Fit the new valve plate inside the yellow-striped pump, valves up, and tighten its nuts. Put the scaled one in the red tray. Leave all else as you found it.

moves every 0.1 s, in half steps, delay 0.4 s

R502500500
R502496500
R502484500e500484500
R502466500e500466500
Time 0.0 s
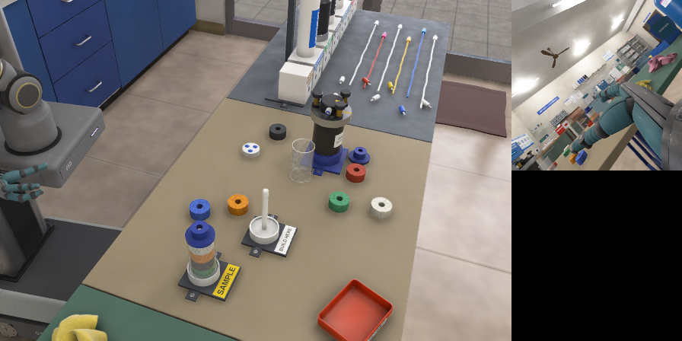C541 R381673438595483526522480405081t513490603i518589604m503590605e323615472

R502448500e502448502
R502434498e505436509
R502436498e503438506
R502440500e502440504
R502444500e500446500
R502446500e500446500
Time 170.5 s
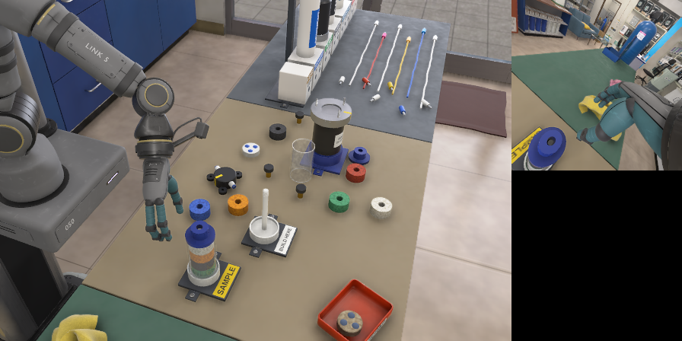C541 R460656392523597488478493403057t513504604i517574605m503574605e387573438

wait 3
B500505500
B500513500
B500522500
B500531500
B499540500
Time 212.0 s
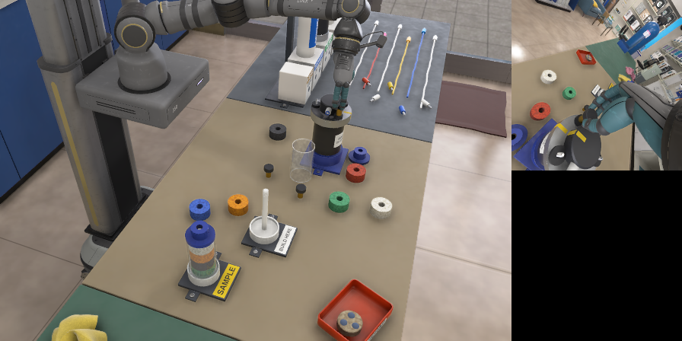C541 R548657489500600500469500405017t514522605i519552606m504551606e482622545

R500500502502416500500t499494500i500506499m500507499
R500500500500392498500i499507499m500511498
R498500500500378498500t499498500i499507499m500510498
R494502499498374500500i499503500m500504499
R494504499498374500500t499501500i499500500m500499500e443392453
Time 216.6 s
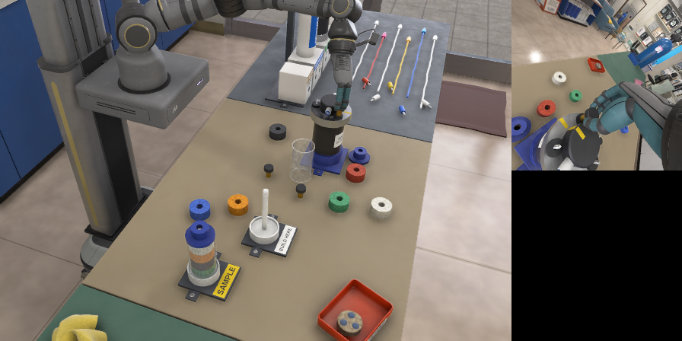C541 R548658489500600501480501402017t514525604i518555606m504554605e481620552

hold
hold
hold
Rt499507498i500494498m500498499
R498498502500496500500t500500499i500499500m500499500
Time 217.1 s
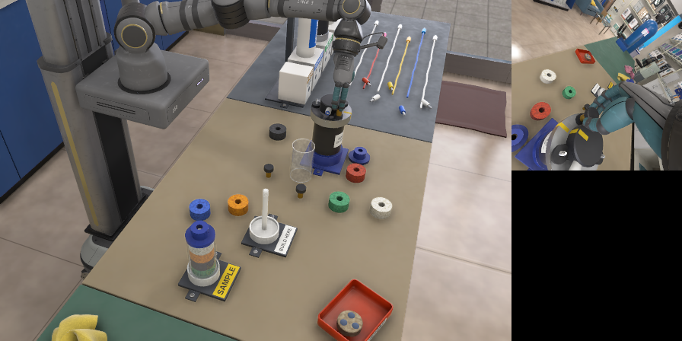C541 R548658489500600500467500406017t515524604i518554606m504554605e482623544

R498498502500494500500t500499500i500501500m500501500
R498498500502488500500t500499500i500502500m500502500
R500498500502470500500t500498500i500502500m500503500
R500500500502446500500t500497500i500503500m500503500e487474581
R500498500500416500500t499494500i499505500m500505500
R498498500500394498500t498496500
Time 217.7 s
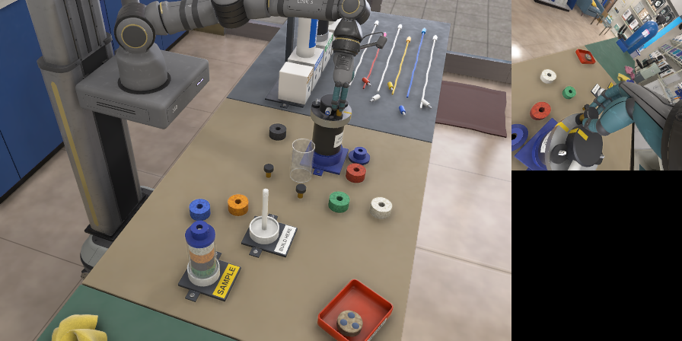C541 R548658489500600500468500405020t515523604i518556606m504555605e482622545

R496498500500378498500m500504500
R494502499500374500500m500502500
R494504497498372500500
R496502498498372500500e443400415
R498498498498370498500
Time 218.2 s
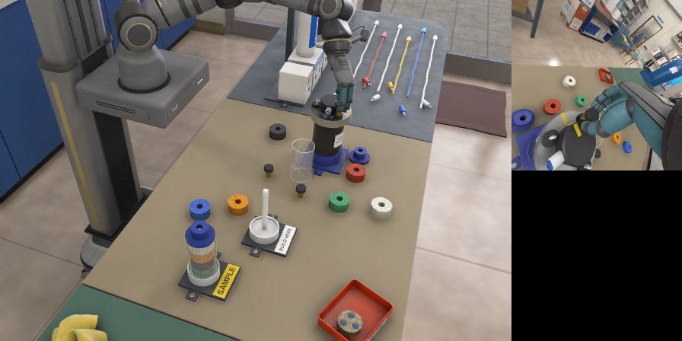C541 R548658490500600501518501402030t514518604i518561606m504560605e478615560

R500494500498370498500
R502494498500370496500e485492384
R502494496500370496500
R500496496502368498500
R498498496502372498500
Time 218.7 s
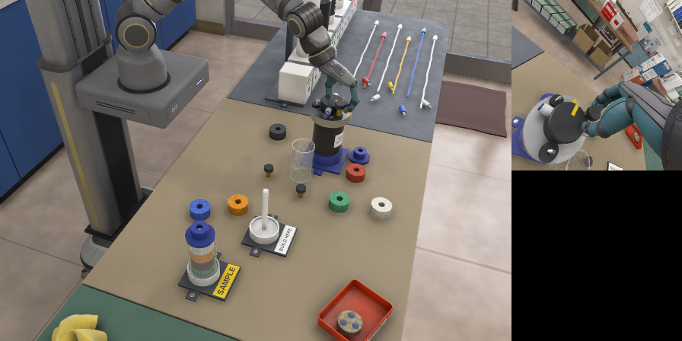C541 R547659490498600501590502456032t513518604i517562606m504561605e467594551

R498498496502386498500
R496500496502406500500
R494502495502440500500
hold
R496502500502490500500
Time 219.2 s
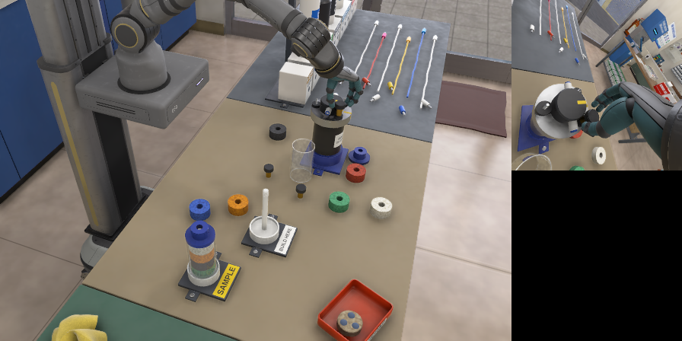C541 R548658490500600499589500546032t513517604i517562606m504561605e467598528

R498500500
hold
hold
hold
Rt500505500i500494499m500495500
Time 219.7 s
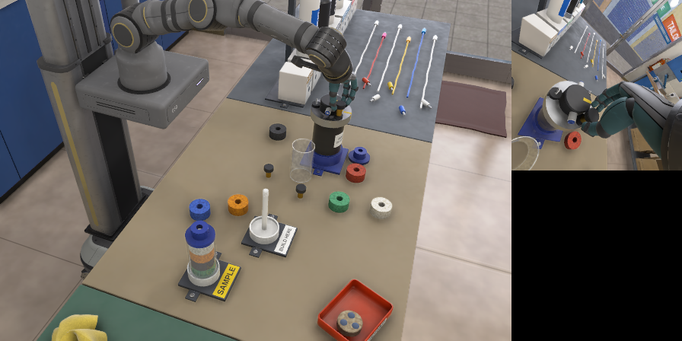C541 R547658490500600500568500573032t513517604i517562606m504561605e470613516

R500498500
R500498500500502500500i500494500m500495500
Rt499504500i500496500m500495500
R500498500500504500500i500496500m500495500
R500498500500506500500t500499500m500495500
R500500500500514500500t500502500i500498500m500499500
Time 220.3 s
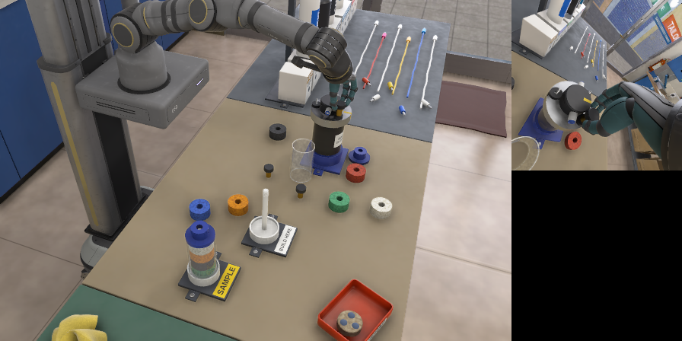C541 R547658490500600500568500573024t513521604i517557605m504558605e470613516

R500500498500528500500t501508498i500495499m500499499
R500500498498562500500t501515496i500493498m500497498e483420563
R500500500498598500500t501516495i500492497m500496498
R498498500498624500500i499490497m500495498
R498500500500634500500
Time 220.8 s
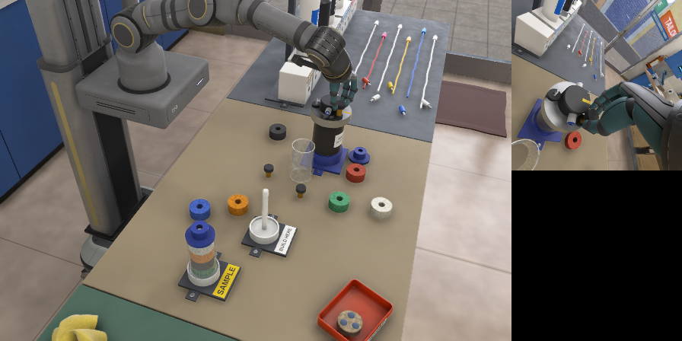C541 R548658490500600501572500569020t513521605i517554605m504554606e470611517

R498500500500636500500t502515496e482456611
R498502500500636500500
R498502498500638500500
R498500498498638500500
R498498498498638500500e560602611
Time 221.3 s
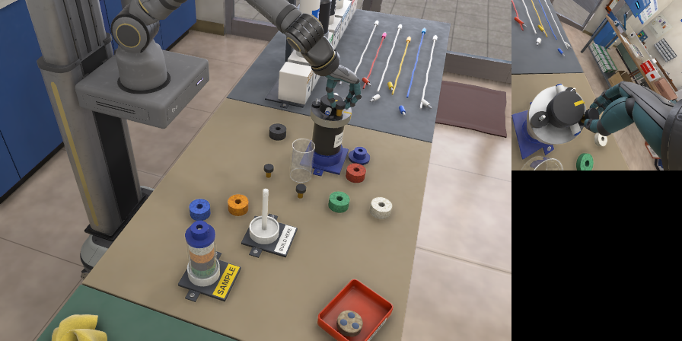C541 R548658490499600500600501502017t512524604i517554605m503554605e465594534

R500498500496636502500
R500498500496636502500
R500498500496634502500
R500500500498620502500
R498500500498598500500
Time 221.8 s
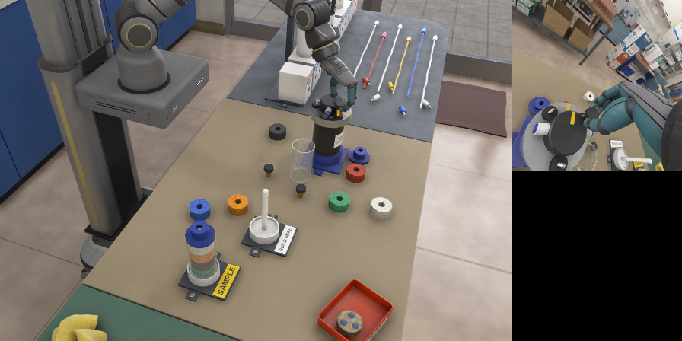C541 R548658489500600502557502418017t514525604i517555606m503554605e470600558

R496500500498562500500
hold
hold
hold
R498498502502500500500
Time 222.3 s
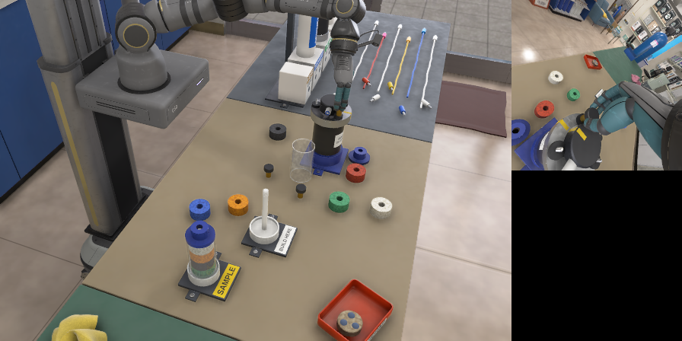C541 R548658489500600500475500403017t513524604i517555606m503554605e481620551

hold
hold
hold
Rt500507498i500494498m500498499
R498498500500496500500t500499500i500499500m500499500
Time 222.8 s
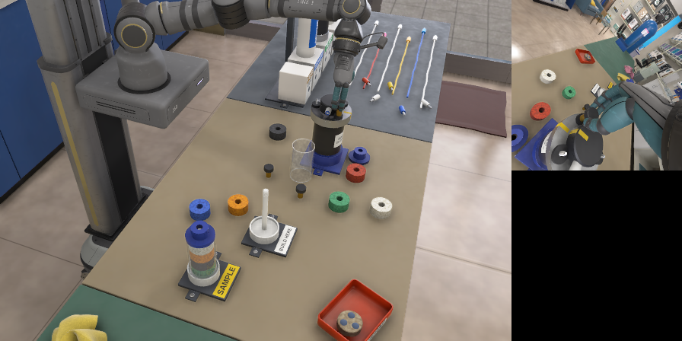C541 R548658489500600499467500406017t514524604i517555606m503554605e482623544

R498498500500494500500i500501500m500501500
R498498500500488500500t500498500i500502500m500502500
R500500500502470500500t500498500i500502500m500503500
R500500500502446500500t500497500i500503500m500503500
R500498500502416500500t499495500i500505500m500506500e471452595
R498498500500394498500t499496500
R496498500500380498500
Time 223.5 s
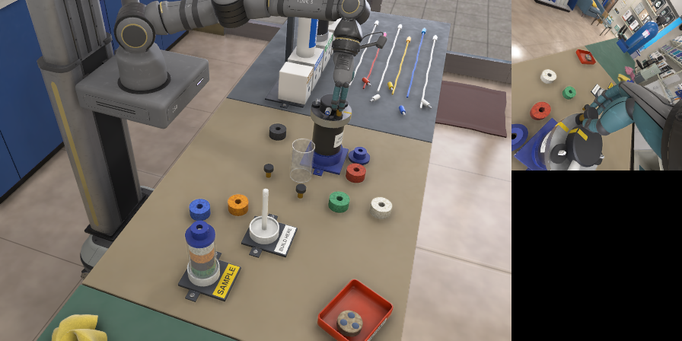C541 R548658489500600500469499405021t514522604i518556606m503555605e482622546

R494502499498374500500t499499500
R496504500498372500500
R496502498498370500500e443400413
R498498498498370500500
R500494498498370498500
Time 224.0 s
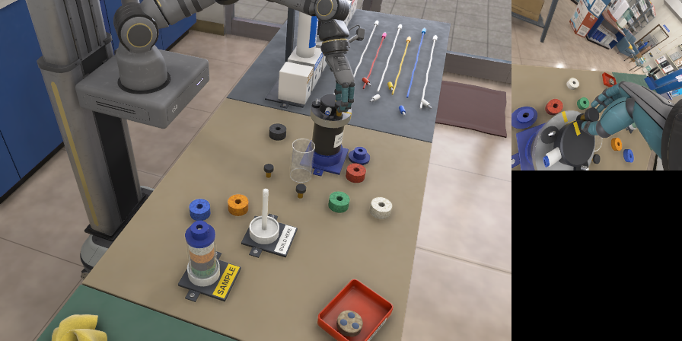C541 R548658490500600501527501404031t513518604i518562606m503561605e476611562

R502494498500370498500
R502494496500370496500
R500494496502370498500e524556396
R499496494502372498500
R498500496502386500500
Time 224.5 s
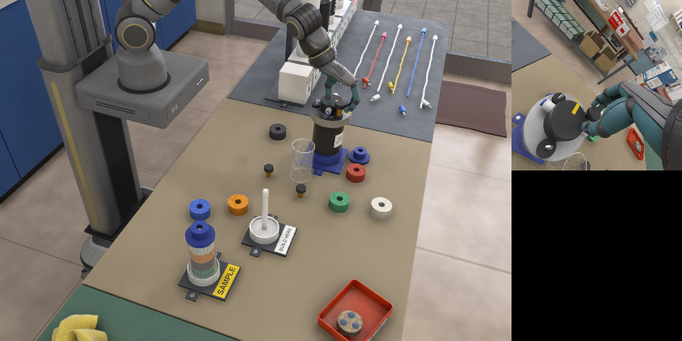C541 R547659490498600500593502464032t513517604i518562606m503561605e465592546

R496502496502406500500
R494502495502440500500
R494502497502470500500
R496502500502490500500
hold
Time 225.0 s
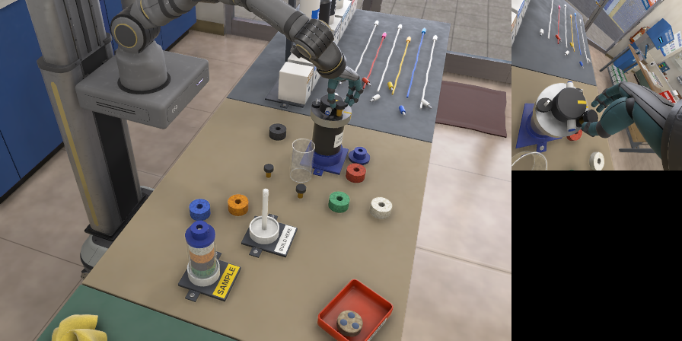C541 R548657490500600499585501552032t513517604i518562606m503561605e468603524

hold
hold
R500498498t500505500i500493499m500495500
hold
R500498498500502500500i500494500m500495500
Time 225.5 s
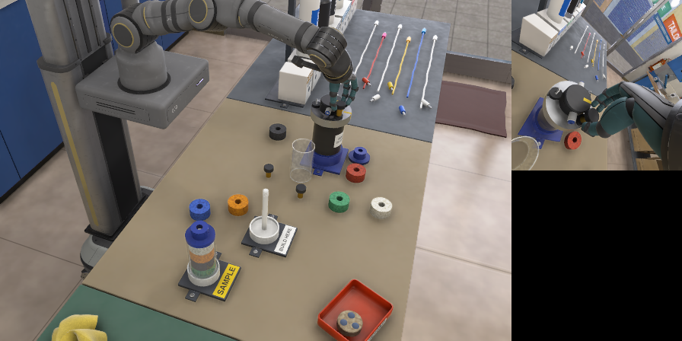C541 R548658490500600500568500573032t513517604i518562606m503561605e470613516

Rt500504500i500496500m500495500
R498498500500504500500t500504500i500496500m500495500
R500498500500506500500t500499500i500500499m500495500
R500498500500514500500t500501500i500499500m500499500
R500500500500528500500t500507498i500495499m500499499
R500498500500562500500t501513496i499492498m500498498
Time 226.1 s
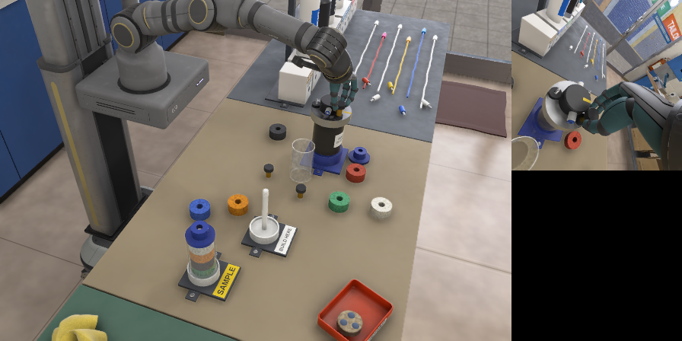C541 R548658489500600500569500573021t513522604i518556605m503556605e470613516

R498500500500598500500t501512497
R498498500500624500500m500497499e464400605
R498500500500634500500t501513497i500492498
R498500500500636502500t502514496m501496499
R498502500498636502500t503515496i500490497
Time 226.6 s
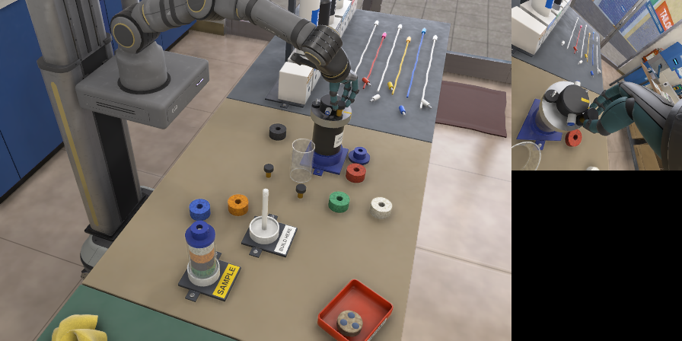C541 R548658489500600500579500561018t513523604i518554605m503553605e469606521

R498502500498636502500m501495498e526526628
R498500500498636500500t503513496m500494498
R500498500496636500500
R500498500496636500500
R502498500496638502500
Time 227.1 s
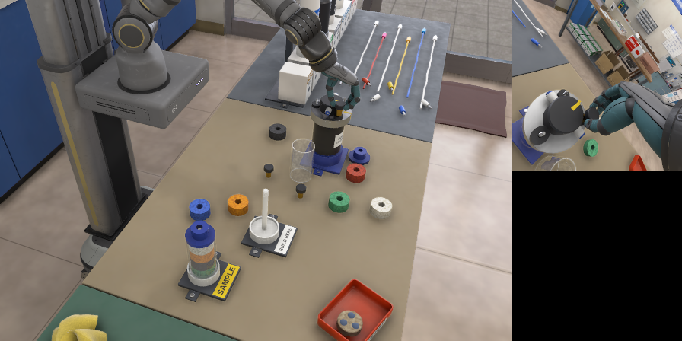C541 R548658490499600501596501472017t512525604i518554605m503554605e464592542

R502498500498634502500
R500500500498620502500
R498500500498596500500
R498500500498560500500
R498500500500530500500
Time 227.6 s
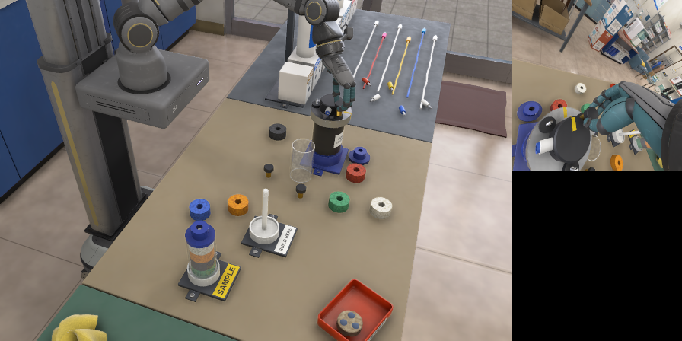C541 R548658489500600502530501405017t513524604i519554605m503553605e475609561

Rt502511497i499491497m501496499
Rt502509498i499492498m501497499
hold
hold
Rt500505499i499496499m500498499
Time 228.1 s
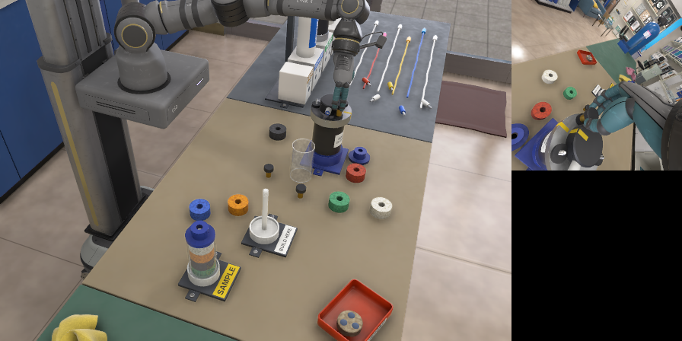C541 R548658489500600500468500405017t513524604i518554605m503553605e482622545

R498498502500498500500t499500500i500499500m499500500
R498498502500496500500t500499500i500501500m500501500
R500498500500490500500t500498500i500501500m500502500
R500500500500470500500t500498500i500502500m500502500e496488554
R500500498500448500500t500497500i500502500m500503500
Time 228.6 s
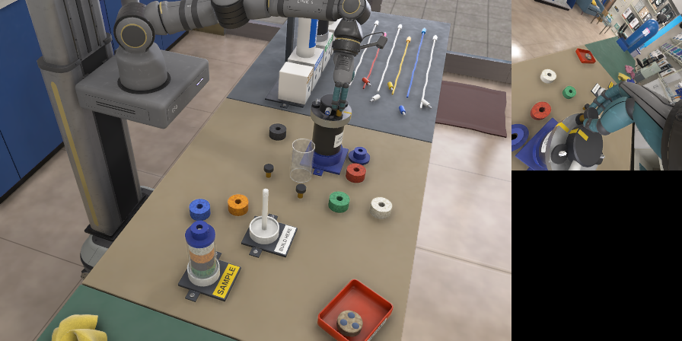C541 R548658489500600500467500406018t513523604i518555606m504554605e482622544

R498498500500418500500t500496500i500506499m500506500
R498496498500394500500t500496500
R496498500500378500500i499503500
R494502499500372500500
R494504497498372500500e441390455
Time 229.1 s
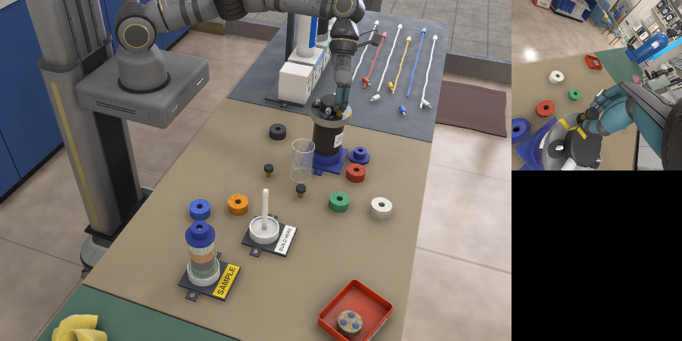C541 R548658490500600501487501401024t513521604i519558606m503557605e481620552

R496502498498372498500
R500498498498372498500
R500494498498370498500e465456379
R500494496500370498500
R500494496500368498500
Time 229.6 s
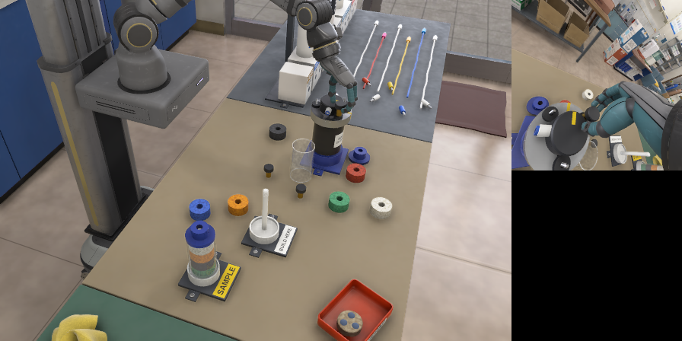C541 R547659490499600501567502426032t513518604i518562606m503562605e471601559

R500496496502368496500
R498498496502372498500
R499500494502386498500
R497500494502406500500
R494502495502440500500
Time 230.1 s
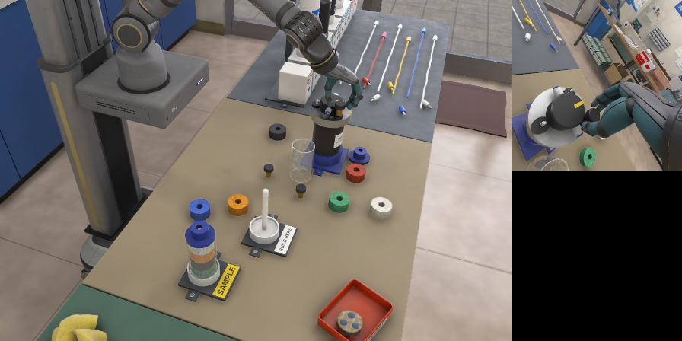C541 R548658490499600499599501510032t513518604i518562606m503562605e464592536

hold
hold
hold
hold
Rt499503500i500496500m500497500
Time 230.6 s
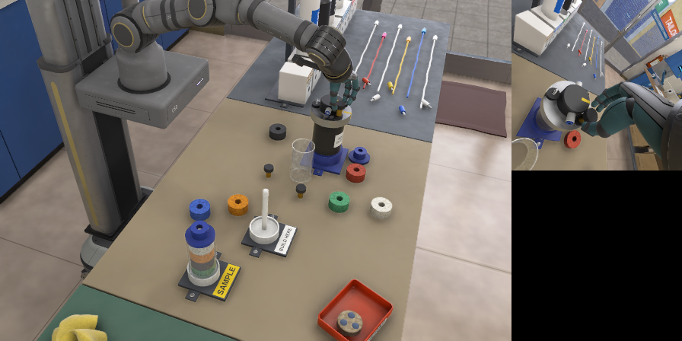C541 R548658489500600500570500572032t513518604i518562606m503562605e470611517

Rt499505500i500493500m500495500
Rm500495500
R500498500500502500500t500505500i500493500m500495500
R500498500500504500500t500504500i500493500m500495500
R500498500500506500500t500499500i500498499m500495500
R500500500500514500500m500494500
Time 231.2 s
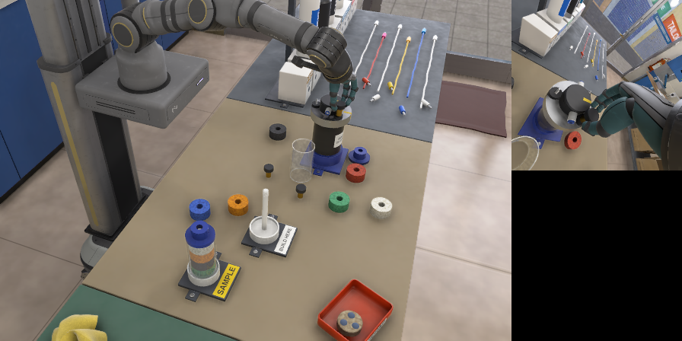C541 R548658489500600500568500573027t513519604i518559606m504559605e470613516

R500500498500528500500t501504499i500494498m500499499
R500498498500562500500t501511498i500490498m500499499e481422560
R498498498500598500500t501514497i499489498m500498498
R496498500500624500500
R496500500500634500500t502513497
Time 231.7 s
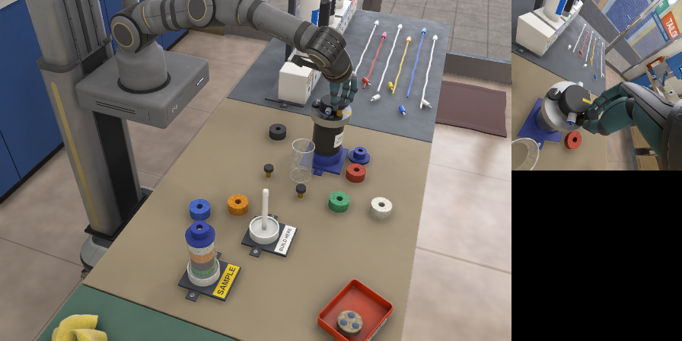C541 R548658490500600500571500570020t512521605i518554606m503553606e470611517

R496502500500636502500t503514496i499490497e483456613
R496502498500636502500t504515496i500488496m500496499
R496502498498636502500t504515495i500486495m500495498
R498502498498636502500t503514496
R500500500496636502500
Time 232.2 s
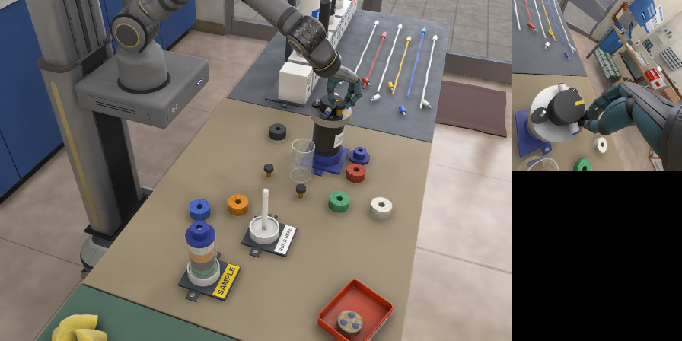C541 R548658490500600501599500512018t511523605i518553606m503553605e465594533

R500498502496636502500
R500498502496636502500e563626527
R500500502496634502500
R500500502498618502500
R500500502498596500500
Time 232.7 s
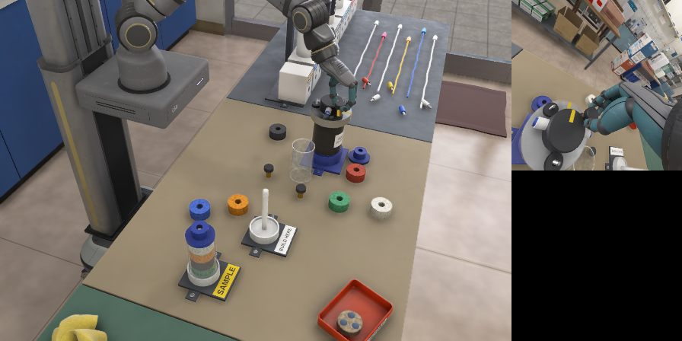C541 R548658489500600502565502424017t513524604i520553606m503553605e470599557

R498500500500562500500
Rt504515495i497486495
R498500502
hold
hold
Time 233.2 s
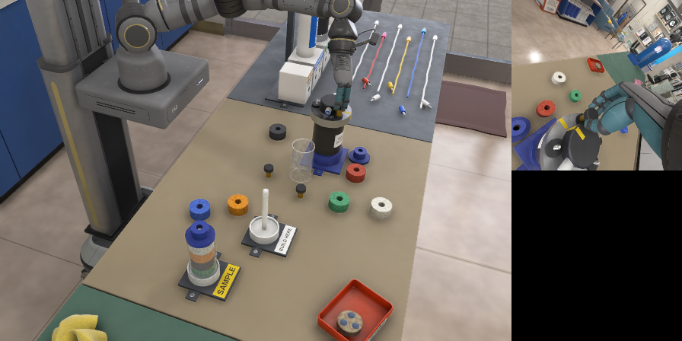C541 R548658489500600500480500402016t511524604i520553606m503553605e481620551

Rt502511497i500489497m501498499
R498500502500496500500t500504499i500496499m500499500
R500500502500494500500t499499500i500501500m500501500
R500500500502488500500t499499500m500501500
R500500500502470500500t499498500i499501500m500502500
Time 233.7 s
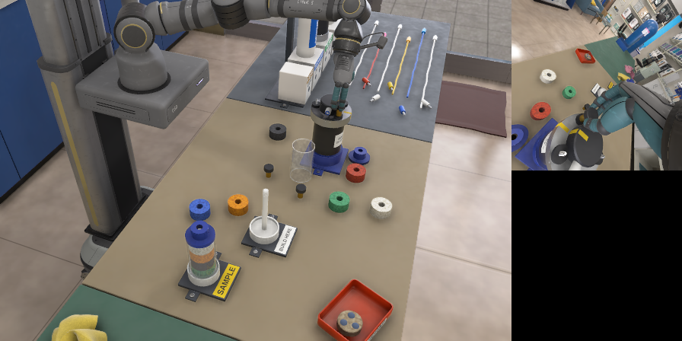C541 R548658489500600500467500406017t513524604i517554606m503552605e482623544

R500500500502448500500t499497500i500501500m500503500
R500498500500418500500t500494500i500506499m500506500
R498498500500394500500t500495500i500508499m500508500e459428582
R496500500500378500500i500506499m501505500
R494502497500372500500i500502499
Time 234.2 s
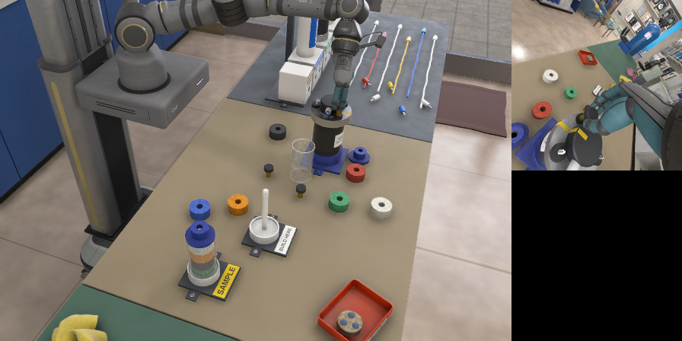C541 R548658489500600500473500404020t513522604i518556607m503554605e482621548

R496504498500372500500i500499500
R496502498498372498500i500498500
R500498500498370498500e448426390
R500494498498370498500
R500494496500370498500
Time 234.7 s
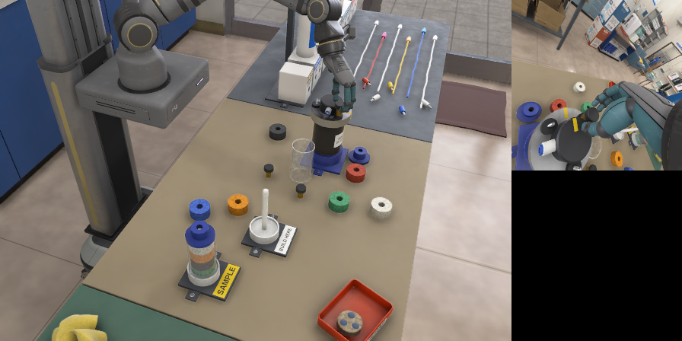C541 R548658490499600502545502411033t513517604i518564605m503562605e474606561

R500494496500370496500t499500500
R500494496502368496500
R500498496502372498500
R498500496502386498500
R496502496502406500500
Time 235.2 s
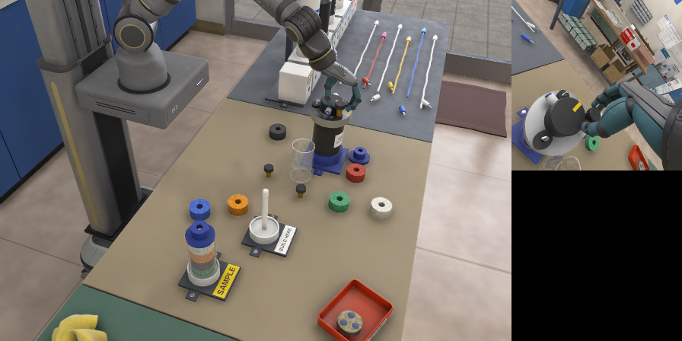C541 R548659490498600500598502482032t513517604i518562605m504562605e464592540

R494502495502440500500
hold
hold
hold
hold
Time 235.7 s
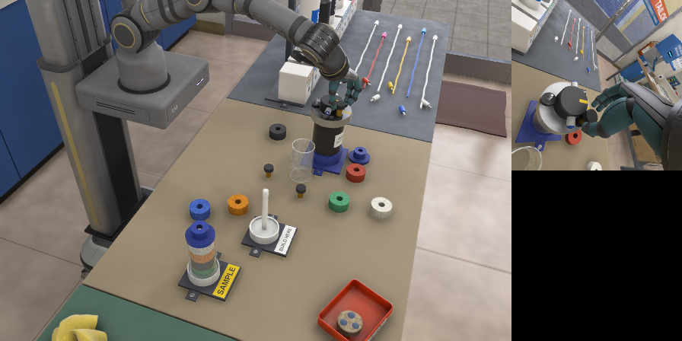C541 R548658490500600499577500564032t513517604i518562605m504562605e469607520

Rt500502500i500497500m500498500
R498498500t500504500i500495500m500495500
Rt500504500i500495500
R500498500500502500500t500504500i500495500m500495500
Rt500504500i500494500m500495500
R500500500500506500500t500504500i500495500
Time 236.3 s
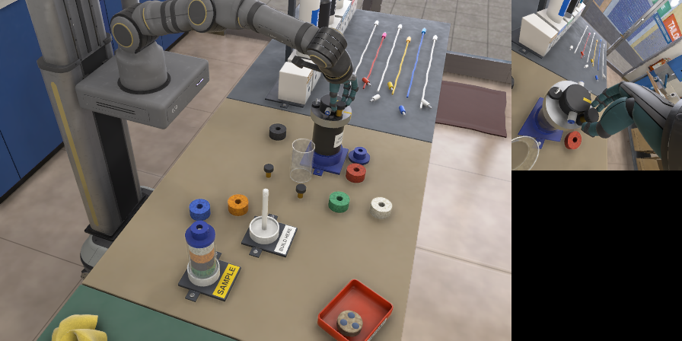C541 R548658489500600500568500573032t513517604i518561605m504562605e470614516

R498500500500514500500t500499500i500499500m500495500
R498500500500530500500t500501500i500498499m499500500e494450534
R500498500500562500500t501506498i500494498m500499499
R500498498500598500500t501512497i500491497m500497498
R498498498500622500500i499492498
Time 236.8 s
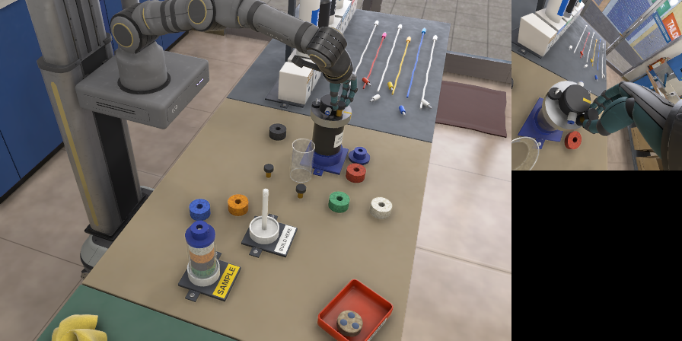C541 R548658490500600500569500572020t513522605i518554606m504554605e470613516

R496500500500634500500i499493498
R496500500498636502500t501512497i499492498e483452613
R496502500498636502500t502513496i499491497m500496499
R496502498498636502500t502513496i499489496
R498500498498636500500m500494498e546566628
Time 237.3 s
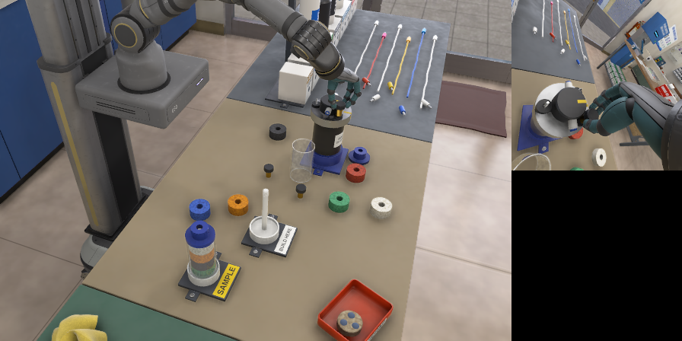C541 R548658490500600501595500531018t513523604i518553605m503553605e466597528

R498498498498636500500t502511497i499487496
R500498500496636502500
R500498500496638502500
R498498500496634504500
R498500502498618502500
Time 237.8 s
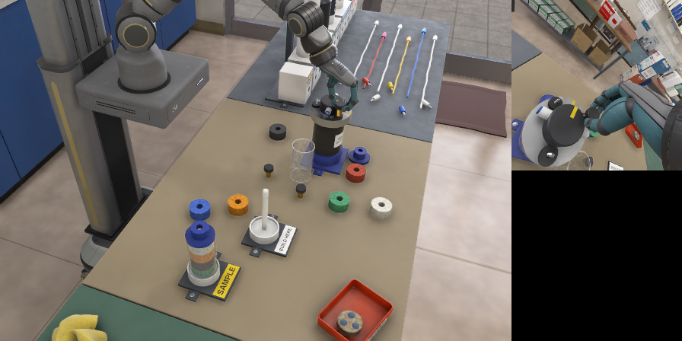C541 R548658490499600502578502438017t513525604i518555605m503554605e467595552

R496500502498596502500
R496500502500562500500
Rt500513496i500489496
hold
hold
